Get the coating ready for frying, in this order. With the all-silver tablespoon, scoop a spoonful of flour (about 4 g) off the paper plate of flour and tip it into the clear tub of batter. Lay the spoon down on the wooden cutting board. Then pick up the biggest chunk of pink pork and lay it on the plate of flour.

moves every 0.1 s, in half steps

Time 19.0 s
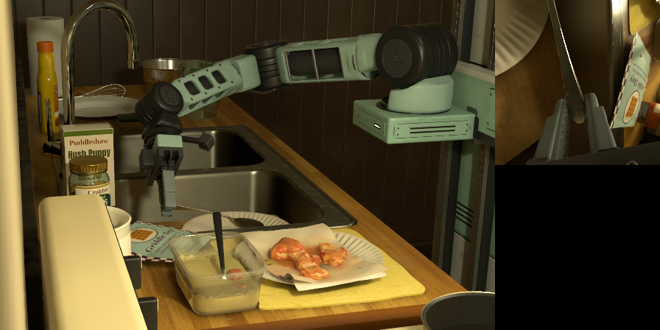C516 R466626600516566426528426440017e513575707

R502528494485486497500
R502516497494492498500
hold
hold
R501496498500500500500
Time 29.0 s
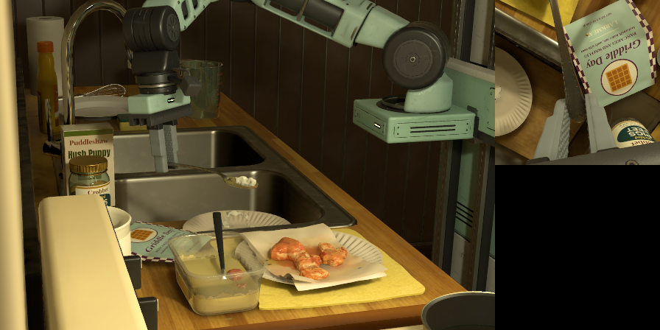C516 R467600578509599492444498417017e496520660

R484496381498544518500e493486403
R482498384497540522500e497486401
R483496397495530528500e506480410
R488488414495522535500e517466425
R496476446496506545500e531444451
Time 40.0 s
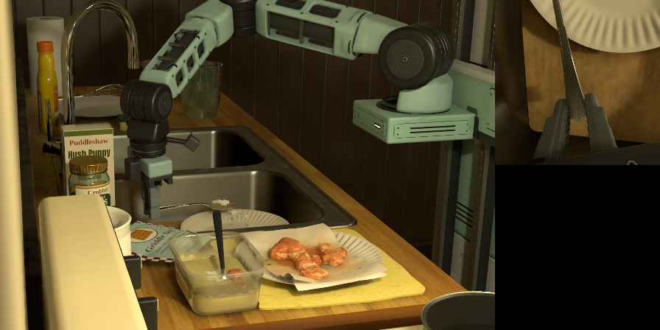C516 R456637627502599511548509413017e497540683

hold
R504498498
hold
hold
hold
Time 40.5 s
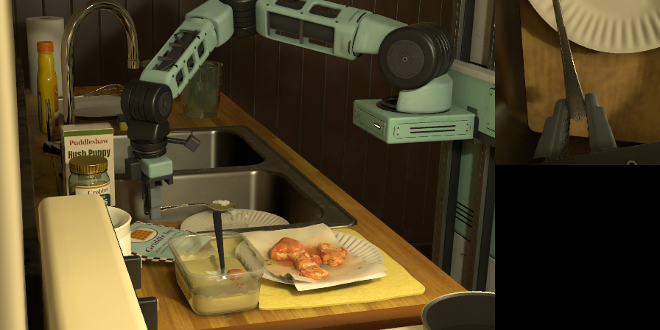C516 R456637627502599511548509413017e497540683

hold
hold
R508472496499504497500
R512446493496508495500
R517416490494512491500e517460514
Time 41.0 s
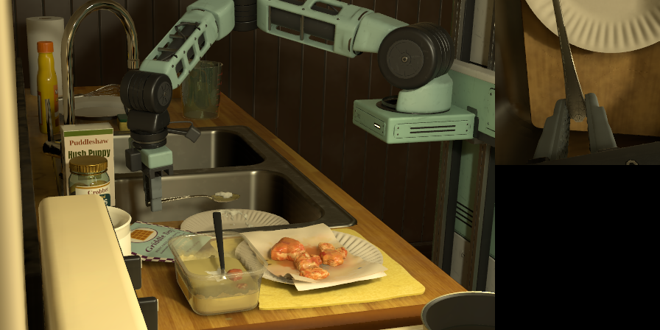C516 R457631626504599510545507411017e498537684

R520402485492516490500e518458512
R523400470494526491500e514454500
R523410453496534492500e507456486
R521434434497542493500e495466468
R516454424498548496500e489474456
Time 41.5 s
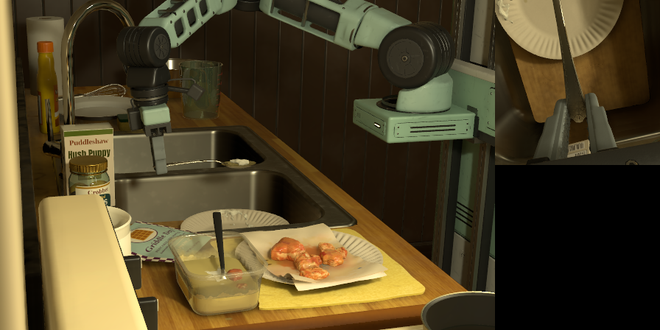C516 R461610615512599503520500402017e501527682

R515468418498550499500e488476451
R514470420500550500500e489478452
R515470418500550500500e489478449
R515470418500550500500e490480447
R515470418498550499500e493478447
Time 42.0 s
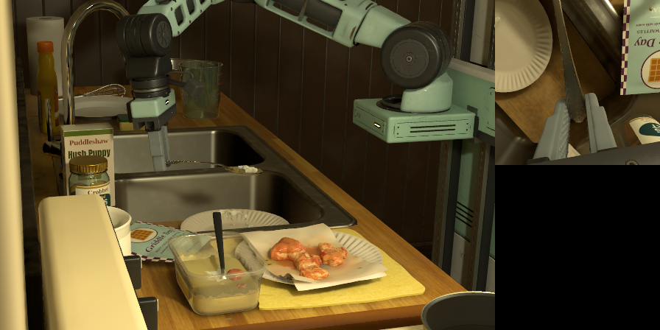C516 R464603596512599498478500403017e498522670

R513470417498550499500e494480445
R509476409498550503500e494478438
R504482401499550509500e495480429
R498490392498546513500e496482417
R494496387498542518500e499484410
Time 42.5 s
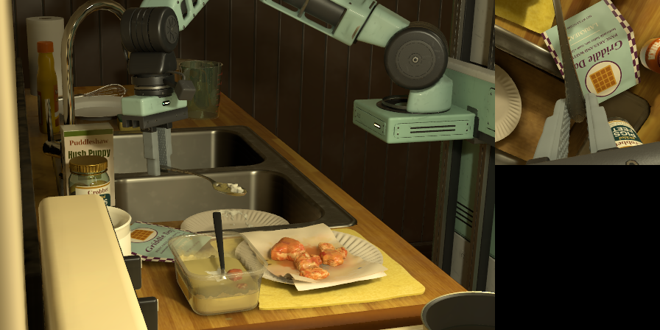C516 R465599572504600493440497420017e496517653

R492500383496540519500e500488403
R492500391497536522500e506488405
R496490417497522532500e521468427
R499476448497508544500e535444452
R504464473497496554500e548426472
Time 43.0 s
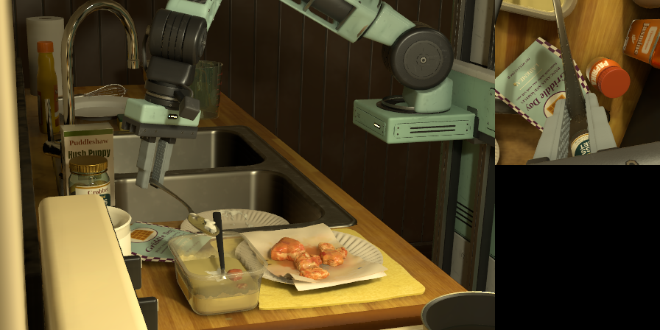C516 R463597552476597491429477434017e500510633

R505460486499490555500
R507458490499488555500
R508456491502488554500
R514454483506484552500
R520452475511480551500e541466458
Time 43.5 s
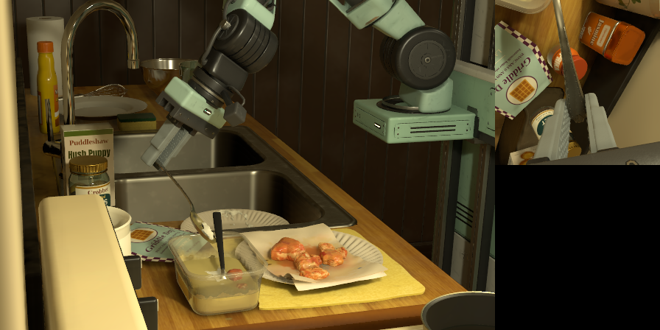C516 R465587549437577488454451426017e513494625

R523450470515480549500e533478455
R525448466517478550500e531484454
R526448465518478548500
R526450465518478548500
R529456461519476547500
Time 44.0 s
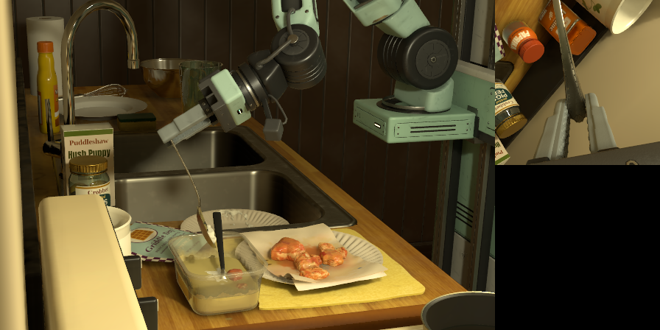C516 R470576541416551484487450414017e521490614

R532464456521472543500
R536468454522468542500
R536470454522466539500
R535474456521468536500
R530476460519472532500
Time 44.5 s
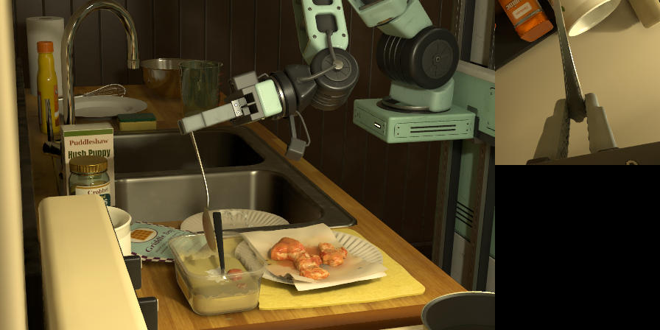C516 R478568529409523465528471408017e525490606

R525484471515478525500
R518488481509484516500
R510492490504492508500
hold
hold
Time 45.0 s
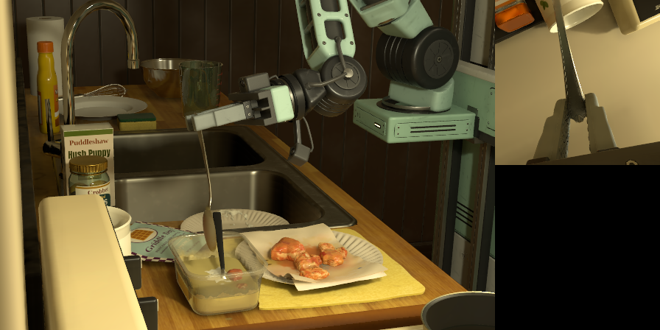C516 R481566525411516458539480410017e527490603

hold
hold
hold
hold
R501498503
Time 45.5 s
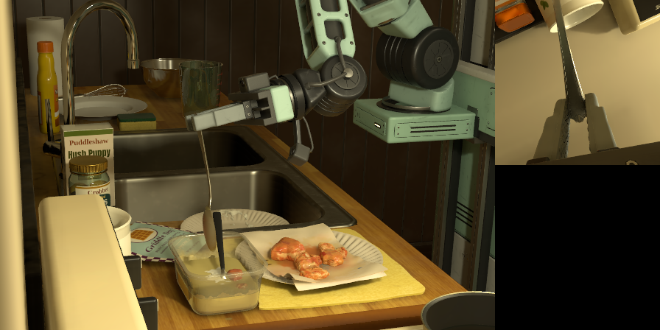C516 R481566526411516458539480410017e527490603

hold
hold
hold
hold
hold
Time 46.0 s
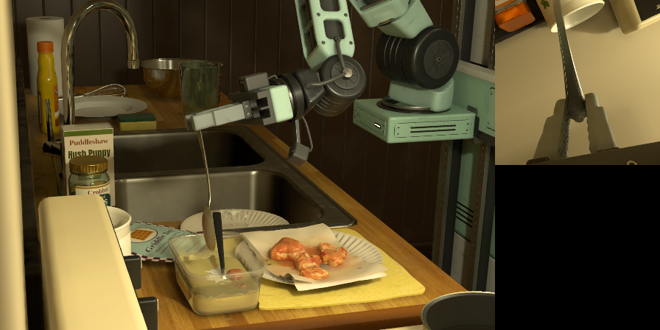C516 R481566526411516458539480410017e527490603

hold
hold
hold
hold
hold
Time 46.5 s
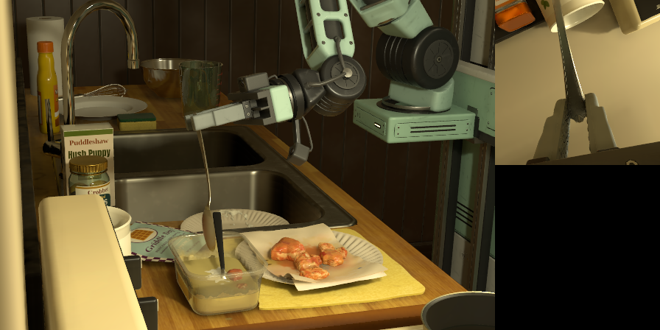C516 R481566526411516458539480410017e527490603

hold
hold
hold
R502498501
R497500508496506495500
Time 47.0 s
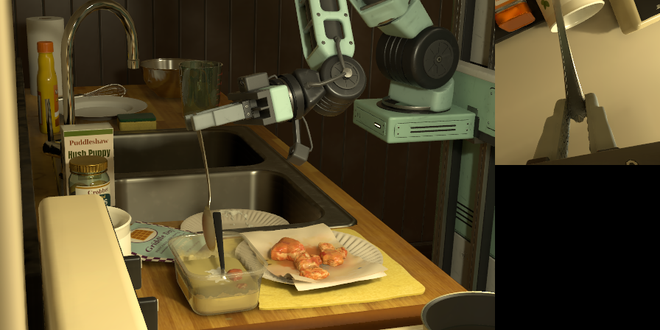C516 R481566526411516458538480410017e527490603

R493500517493514488500
R484502530490522479500
R479502541487530469500
R471504553484538463500
R472504559482542456500
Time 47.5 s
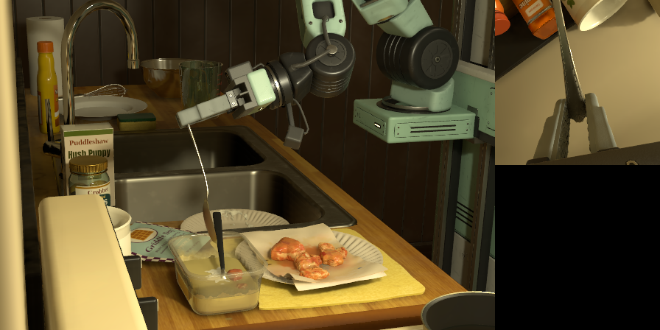C516 R475568535409534477510464407017e527488608

R471504560480544455500
R473504561480544455500
R474512570481544453500
R477520584480542450500e487490561
R481534603480538450500e486490578
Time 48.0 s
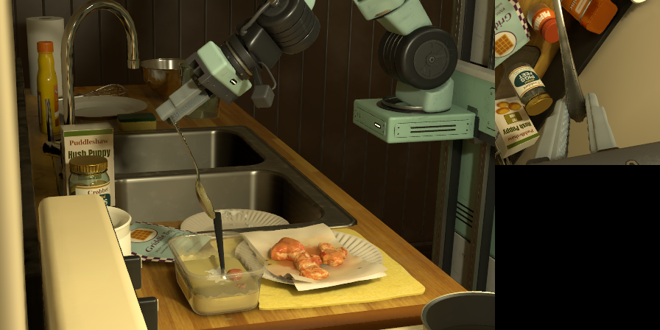C516 R469571553425566500461455419017e526484620

R485546618480536450500e486490588
R489550626480534450500e487494593
R491550627479534449500e483502600
R491550627479532449500e478514604
R491550624480532450500e474526606
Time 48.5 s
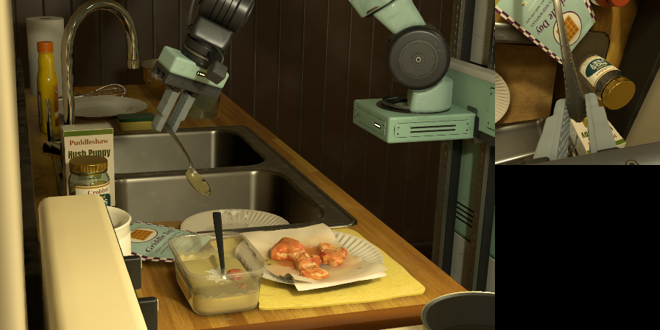C516 R465584583459591503424468443017e523483643

R493552621483532454500e471536603
R494558619484530460500e471542599
R497566614489528470500e476540588
R500574611492526480500
R503580606496524485500
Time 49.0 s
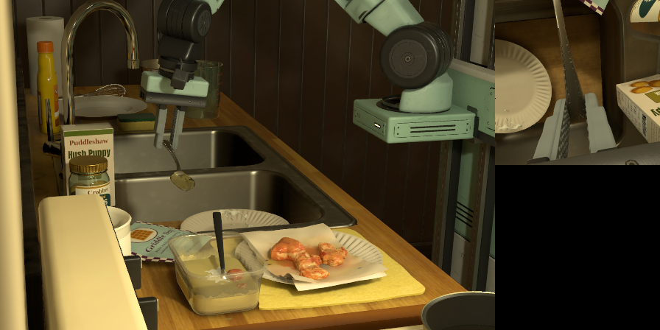C516 R464600612486599499407486467017e517492665

R503584606496524488500e488538557
R502586596497522491500e483544554
R501588588497518491500e480552551
R497590568497514491500e471560543
R492592550494510491500e465572537
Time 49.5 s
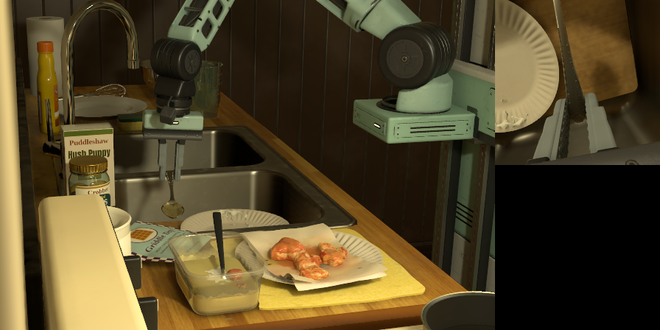C516 R463622633495600497402494482017e512504678

R489592534494506491500e463578533
R489590524494502491500
R490580515496500492500
R493568510496500495500
R497550505497500498500
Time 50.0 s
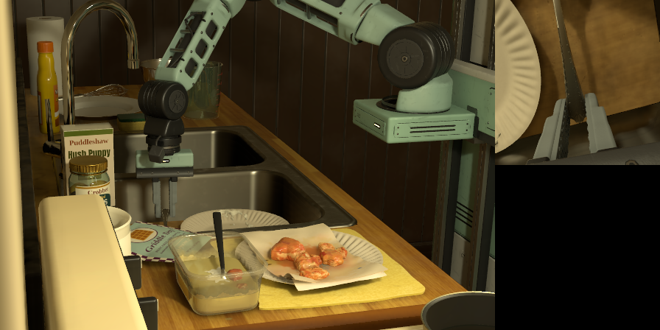C516 R461642638502600493401500484017e503522683

R500532500498500499514
R501514498e495518504
hold
hold
hold
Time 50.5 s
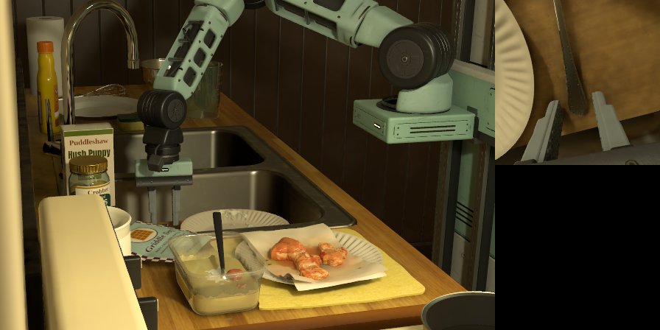C516 R461646638502600492401501484031e502526684

hold
hold
hold
hold
hold
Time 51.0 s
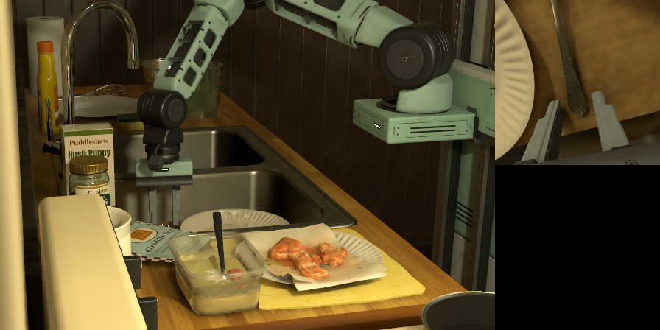C516 R461645638502600492401501484031e502526684

hold
R502498497
hold
hold
hold
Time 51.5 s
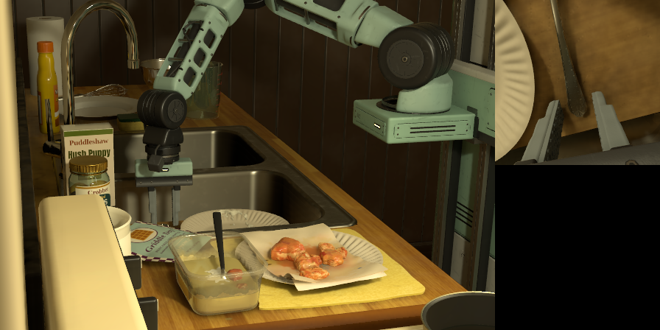C516 R461646637502600492401501484031e502526684

R504470498
R504442493500500500505
R510410485e529440503
R518398474500500500510e534434499
R535394456496498499500e539432500
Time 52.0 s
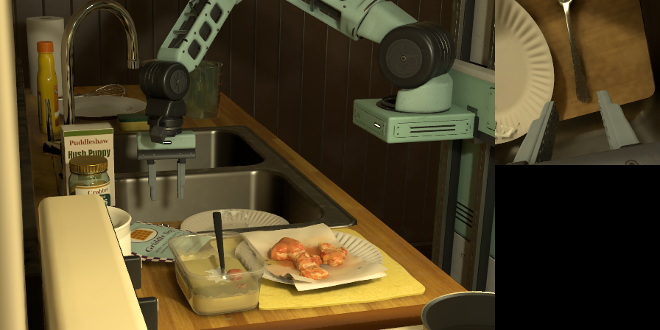C516 R463628634502600492401500484041e507516684

R548404436489498498506
R567428415481496496500
R580450397473494494504e519478504
R588464388470494491500e509496508
R589466384468494493505e503502507
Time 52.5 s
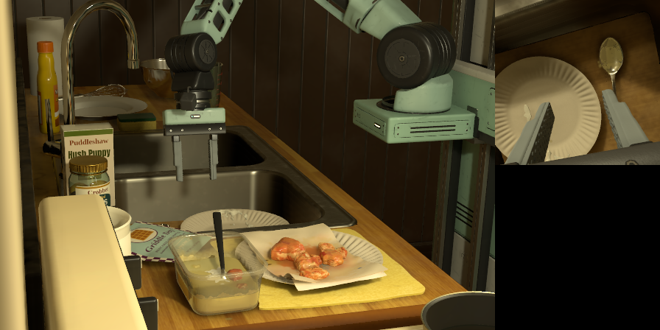C516 R478615614506597476402501480051e513506684

R589466384468494493500e497504501
R590466385467494492505e492506497
R589466387467494492500e487510491
R590468385468494493504e481512482
R587476383468496493500e472514466
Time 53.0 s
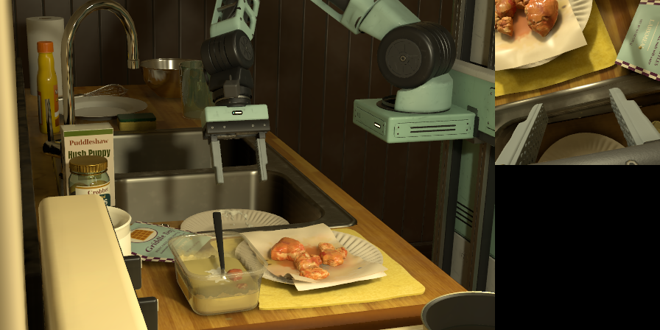C516 R501606584513586451403500475065e512506681

R581488381468498493500e466514448
R569508385468500493500
R559524392473502494500
R544528414477504494500
R530524438485504497500
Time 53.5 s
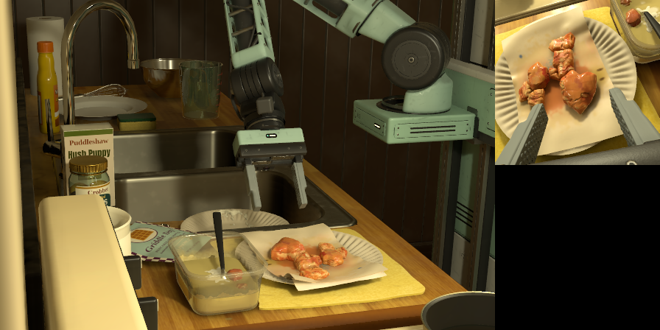C516 R515609560517572433403500476065e503508663

R514514469
R506504487
R501500498498500499500
hold
hold
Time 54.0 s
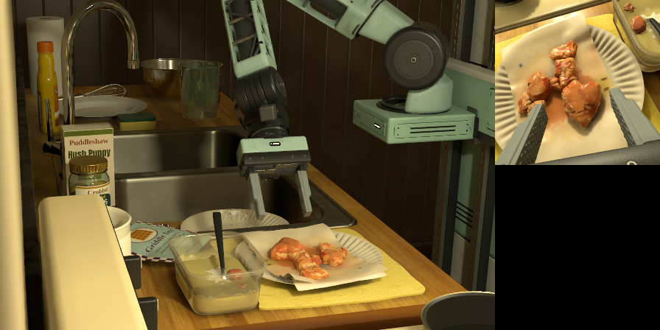C516 R516611557517571431403500476065e501510658

hold
R505518486
R508536474
R510548468
R509548472
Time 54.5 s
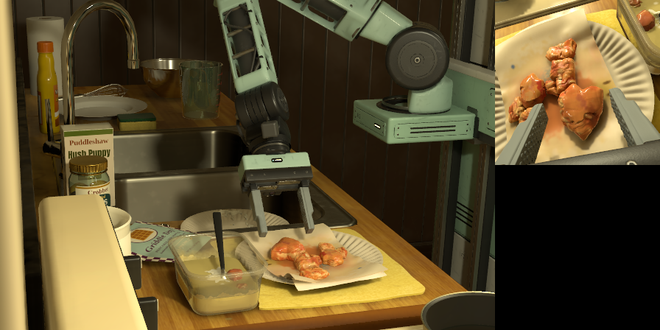C516 R517618552517571431403500476065e499512650

R507542478e489512437
R506532485e495508451
R503518492e497504472
Re500502490
hold
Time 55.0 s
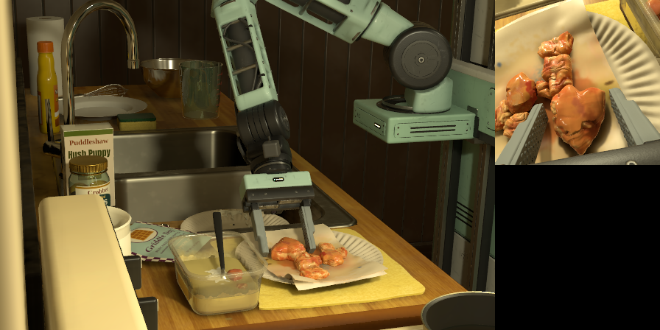C516 R518624550517571431403500476065e497514640

R503498499502500501468
hold
hold
hold
hold
